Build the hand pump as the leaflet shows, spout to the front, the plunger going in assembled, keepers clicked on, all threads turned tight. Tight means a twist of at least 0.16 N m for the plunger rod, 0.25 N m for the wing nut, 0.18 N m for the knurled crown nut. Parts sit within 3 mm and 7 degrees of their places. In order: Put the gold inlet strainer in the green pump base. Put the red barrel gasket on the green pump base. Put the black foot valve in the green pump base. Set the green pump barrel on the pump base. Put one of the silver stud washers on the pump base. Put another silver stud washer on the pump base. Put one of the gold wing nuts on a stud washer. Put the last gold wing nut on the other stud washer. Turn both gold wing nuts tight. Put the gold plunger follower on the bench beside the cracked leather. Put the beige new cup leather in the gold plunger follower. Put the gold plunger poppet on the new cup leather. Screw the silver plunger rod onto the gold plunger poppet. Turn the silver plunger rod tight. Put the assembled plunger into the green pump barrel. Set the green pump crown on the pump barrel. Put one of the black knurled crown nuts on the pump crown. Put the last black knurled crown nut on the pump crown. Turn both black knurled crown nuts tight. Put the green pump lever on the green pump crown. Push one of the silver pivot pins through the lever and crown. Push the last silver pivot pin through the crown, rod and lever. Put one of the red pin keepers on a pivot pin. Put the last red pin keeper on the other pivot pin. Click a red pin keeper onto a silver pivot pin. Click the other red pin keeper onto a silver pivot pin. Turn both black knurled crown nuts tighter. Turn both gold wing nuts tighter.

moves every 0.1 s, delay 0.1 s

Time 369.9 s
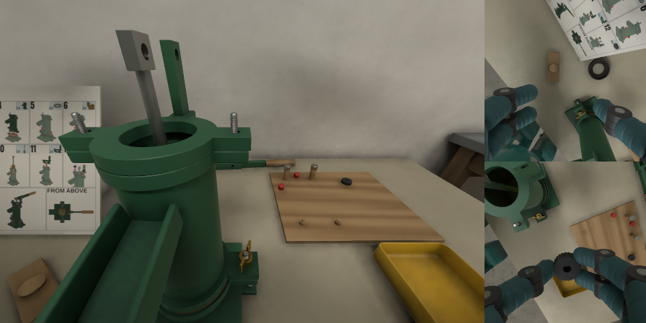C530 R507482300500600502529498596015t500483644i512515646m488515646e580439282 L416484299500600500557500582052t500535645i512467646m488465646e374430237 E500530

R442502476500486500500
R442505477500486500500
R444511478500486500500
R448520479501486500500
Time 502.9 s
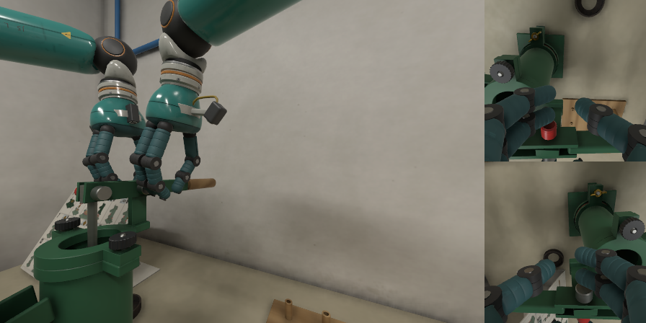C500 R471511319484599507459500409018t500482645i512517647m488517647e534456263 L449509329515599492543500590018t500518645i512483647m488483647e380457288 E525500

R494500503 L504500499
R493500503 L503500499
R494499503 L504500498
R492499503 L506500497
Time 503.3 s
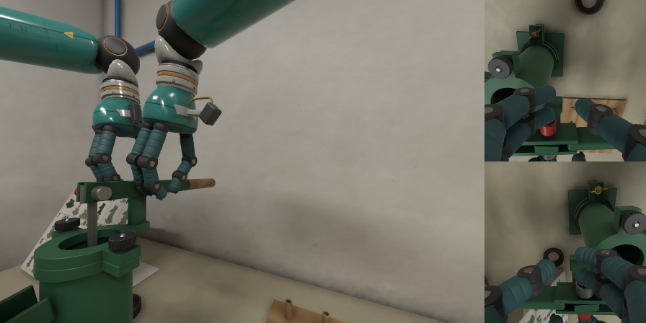C500 R469511320485599506459500409018t500482645i512517647m488517647e530456263 L450509328515599492543501590018t500518645i512483647m488483647e380457289 E525500

R490500504 L508500497
R489500504 L509500496
hold
Lm500499501
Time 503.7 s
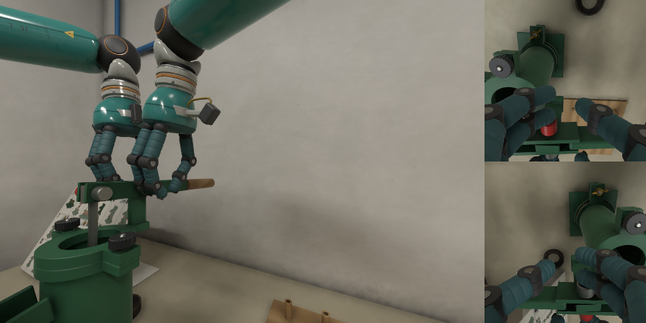C500 R469511320486599506460500408018t500482645i512517647m488518647e528457263 L450509328514599493543501590017t500518645i512483647m488484646e381457289 E525500

hold
hold
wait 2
R491499501 L507500498
R494500500m500498500 L504500499
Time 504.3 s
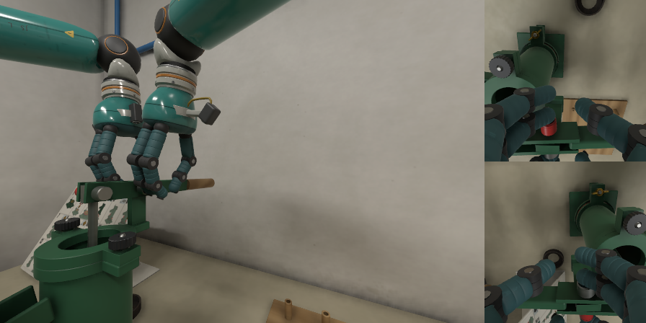C500 R469511320487599506461500408018t500482645i512517647m488518647e528457263 L450509328514599493544501590018t500518645i512483647m488483646e381457289 E525500

R497500499 L502500500
R500500498 L500500500
R504500497 L497500501
R508500496 L494501502
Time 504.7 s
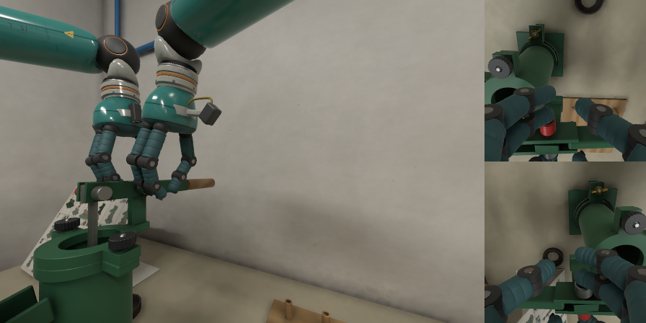C500 R470511319485599507460500408017t500482645i512517647m488516647e533456263 L450509328515599492544500590018t500518645i512483647m488483647e380457288 E525500

R511500493500500500500m500501500 L489501502500498500500
R510500489499499499500 L485501500501496502500
R503501481498498496500 L484501489501491505500
R494503473497496493500 L484503477502486507500
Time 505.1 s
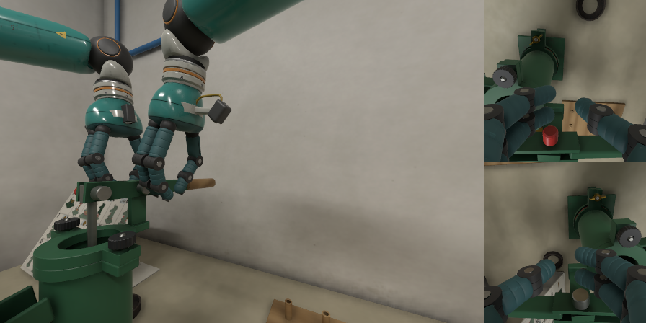C500 R473511316485599507460500408017t500482645i512517647m488516647e538454263 L446510329515599493541500591018t500518645i512483647m488482647e378457286 E525500

R487504470497495492500 L487505471503484508500
R485506472497495492500 L491506470502484507500
R487507479497496493500 L494506475502487506500
R490505485498497495500 L497505483501491505500
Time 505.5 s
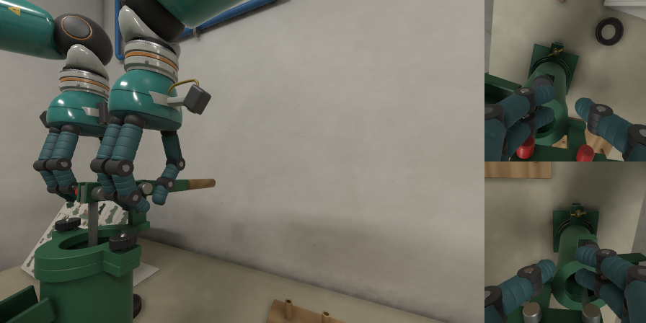C500 R469513303497600501467500406018t500482645i512517647m488517647e532452262 L440512316504600499517500599018t500518645i512483647m488482647e373454277 E525500

R495503492 L499503491500495503500
R498501498 L500501497
hold
hold
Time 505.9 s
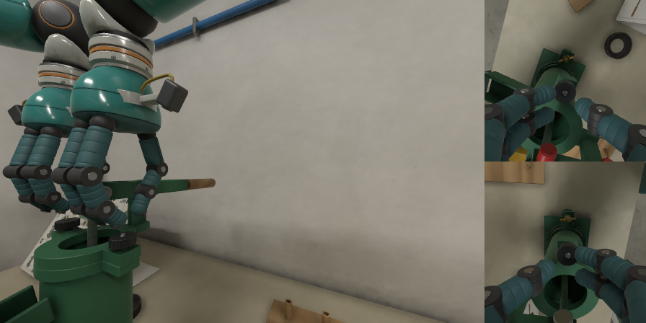C500 R466514300500600500469500405018t500482645i512517647m488517647e530452262 L439513313500600500510500599018t500518645i512483647m488482647e373454277 E525500

hold
hold
R500502500t500492500i500508500m500508500 L500503500t500508500i500492500m500493500
R500505500500499500500 L499505501500500499500
R500507500500498500500 L499507501500496499500
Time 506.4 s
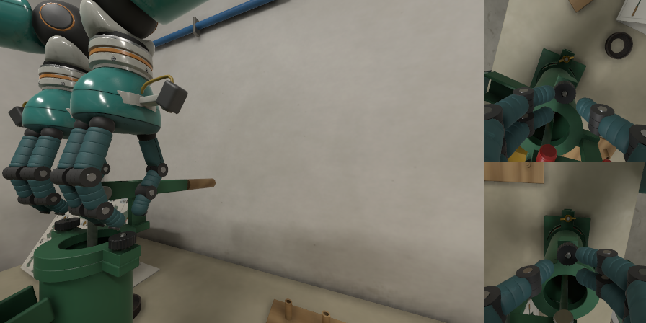C500 R466514300500600500469500405024t500479645i512520647m488520647e530452262 L439514313500600500510500599024t500521646i512480647m488480647e373454277 E525500

R500508500500496500500 L500508500500491500500
R500509500500495500500 L500509500500487500500
R500510500500495500500m500501500 L500510500501485500500
R500510500500495500500 L500509500501487500500
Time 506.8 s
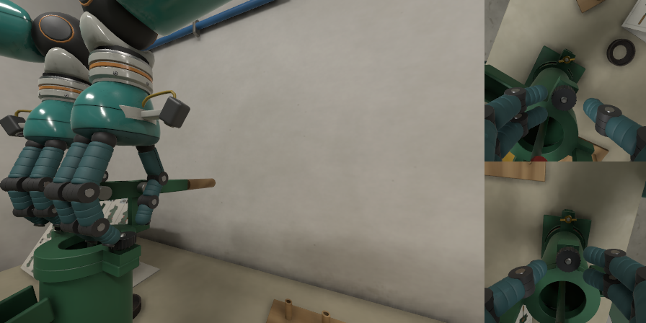C500 R466518300500600500475500403033t500474645i512525647m488524647e530454262 L439518313500600500495500600033t500526646i512475647m488476647e372455277 E525500

R500508500500496500500 L500508500500490500500
R500504500 L500505500
hold
hold
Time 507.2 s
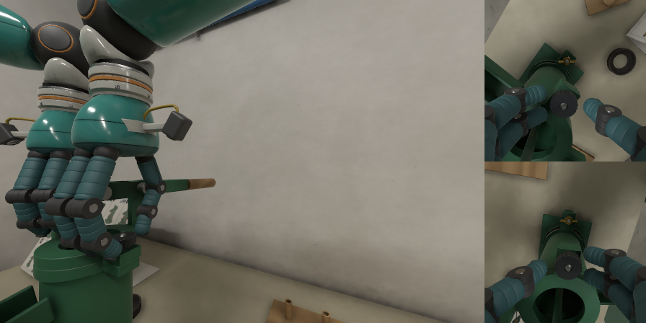C500 R466521300500600500479500402034t500474645i512525647m488525647e531456263 L439520313500600500483500599033t500526646i512475647m488476647e372455277 E525500

Rt500504500i500495500m500495500 Lt500496500i500504500m500505500
Rt500512500i500487500m500488500 L500500500500499500500t500488500i500512500m500512500
Rm500488500 Lt500488500i500512500
Rt500503499i500496499m500497499 L500500500500500500500t500492498i500506498m500507498
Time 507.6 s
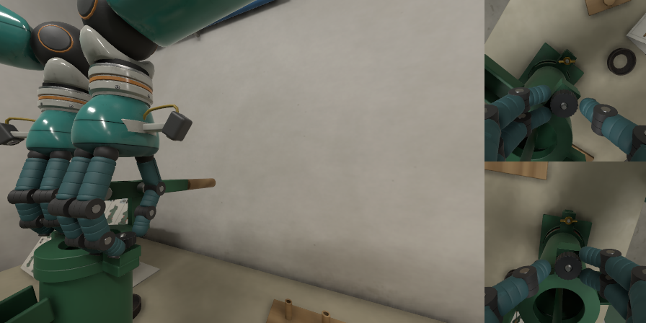C500 R466521300500600500479500402021t500480645i512519647m488519647e531456263 L439520313500600500482500598021t500520646i512481647m488482647e372455277 E525500

Rt500511495i500490496m500490496 Lt500483492i500512495m500513494
Rt500522488i500482491m500482491 Lt500473485i500520490m500520490
Rt500528485i500477489m500477490 Lt500472484i500522490m500521490
Ri500477489m500477490 Lt500472484i500522490
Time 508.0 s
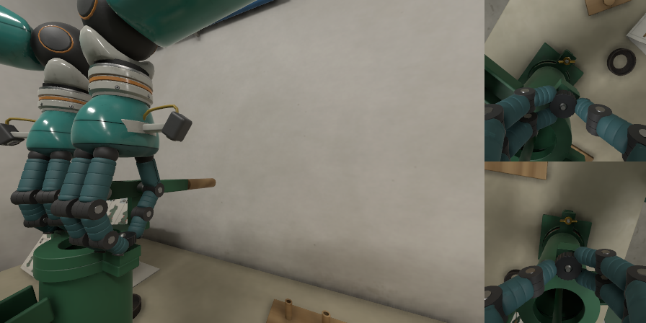C500 R466521300500600500479500402015t500484644i512516646m488516646e531456263 L439520313500600500483500598014t500516645i512484646m488486646e372455277 E525500

Rt500527485i500475489m500477490 Lt500471484i500524490m500522490
Li500524489
hold
R500499500500501500500 L500499499500502500500
R500499500500509500500 L500499499500510500500
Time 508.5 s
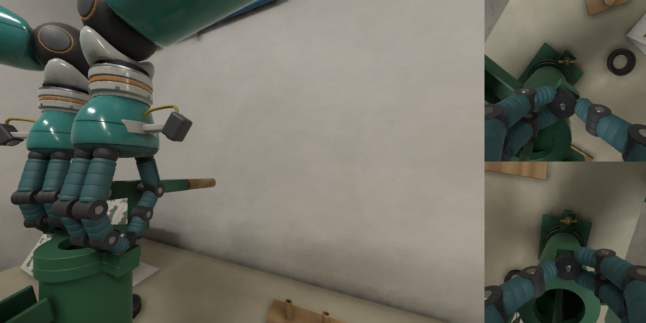C500 R466521300500600500479500402014t500485644i512516646m488515646e531456263 L438521313500600500483500598014t500516644i512484646m488486646e372455277 E525500

R500499500500517500500 L501499499500519500500
R500499500500520500500 L500499499500523500500
R500499500500521500500 L500499499500524500500
R499499501501522500500 L498499500500524501500i500526488m500517492
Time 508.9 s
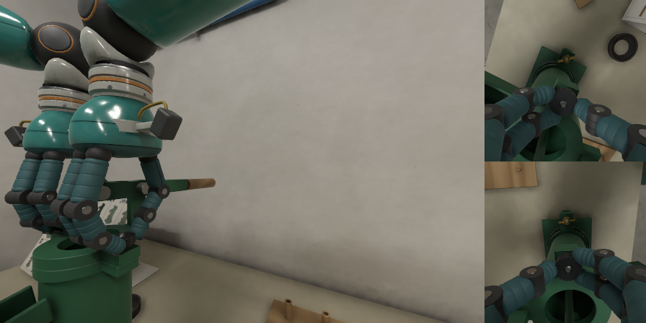C500 R466521300500600499456499410013t500485644i512515646m488515646e530455263 L439520313501600500509500600012t500516644i512483646m488490645e372455277 E525500

R499499501501520500500 L497500500500522501500i500527487m500513494
R499499501500513501500 L497500501500514500500
hold
Li500530486m500510495
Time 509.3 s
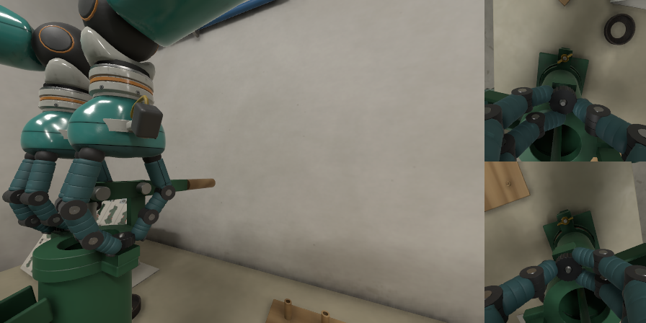C500 R467521300500600499436499423013t500485644i512514646m488516646e530454262 L439521313501600500534500594010t500515644i512481646m488493644e372455277 E525500

hold
hold
hold
hold
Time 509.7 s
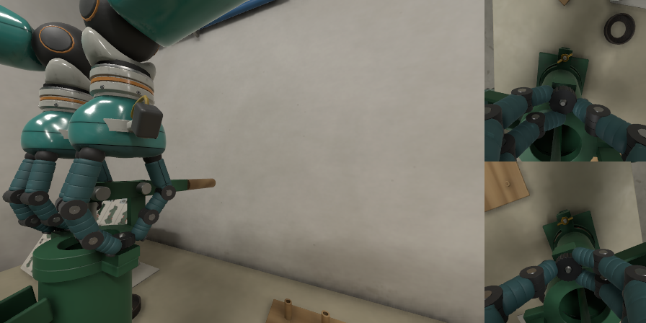C500 R467521299500600499436499423013t500485644i512514646m488516646e530454262 L439520313501600500533500594010t500515644i512481646m488493644e372455277 E525500

Lm500509496
hold
hold
R499500500500500500500 L499500500500500500500
Ri500478489m500476489
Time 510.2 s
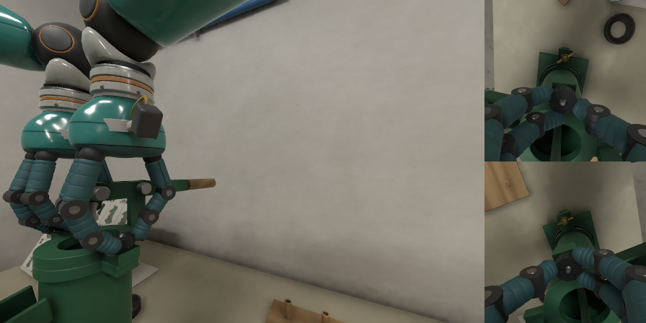C500 R467521299500600499436499423013t500485644i512514646m488516646e530454262 L439520313501600500533500594011t500515644i512481646m488493644e372455277 E525500

hold
Li500531485m500507497
R500500500500500500500 L500500500500500500500
hold
hold
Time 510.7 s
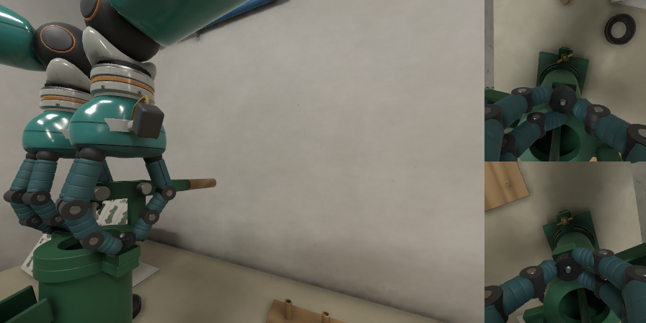C500 R467521299499600499437499422013t500485644i512514646m488516646e531454262 L440521313501600499532500595010t500515644i512481646m488494644e373456278 E525500

hold
Rt500526486i500479490m500477490 L499500500t500474485i500529486m500506497
R499499501t500513495i500490496m500489496 L497500500t500487494i500515495m500503499
R499499501501500500500t500499500i500500501m500500501 L496499500501501501500t500501500i500500501m500499500
R499499501501499500500t500498500i500501500m500501500 L497500500501500501500t500502500i500499500m500498500
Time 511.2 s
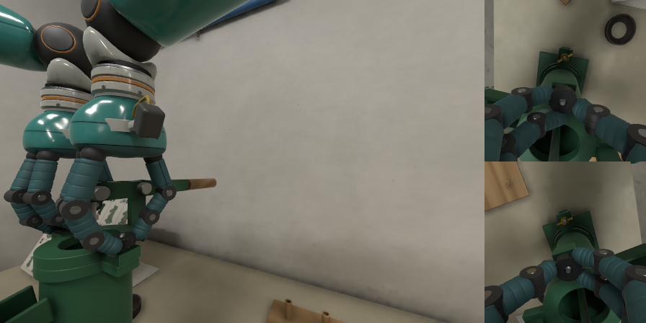C500 R467521299499600499437499422013t500485644i512514646m488516646e530454262 L440520313501600499532500595010t500515644i512481647m488494644e373455278 E525500

R499499501500498500500t500497500i500502500m500502500 L498500501500499500500t500502500i500497500m500497500
R499500500500497500500t500497500i500503499m500503499 L498500501500498499500t500503499i500496499m500496500
R500498500t500491500i500510499m500509499 L499498501500497500500t500509500i500491499m500483501
R503490498t500482501i500521499m500519499 L496490501500499500500t500518501i500484500m500473502
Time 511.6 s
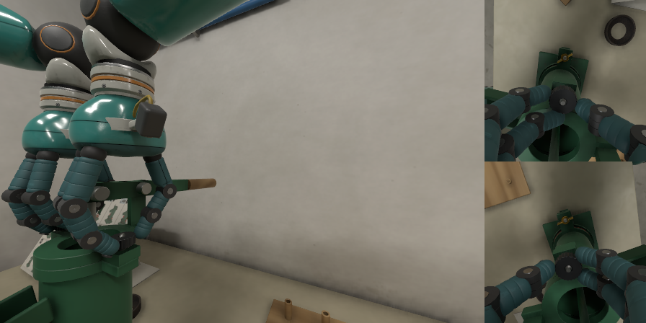C500 R467521299499600500440499420021t500481644i512518646m488520646e531454262 L440520313501600500530500595017t500519644i512478647m488492644e373455278 E525500

R507484495t500475501i500529499m500524500 L492484503500501500500t500524501i500478500m500459501
R516488490t500471501i500529500m500527500 L483487507499503500500t500528501i500474500m500462500
R523499486500498501500t500474500i500527500m500527500 L476495510498506499500t500529500i500472500m500469500
R519513485502494503500t500470500i500524501m500526501 L477507509498511498500t500529500i500476500m500479500
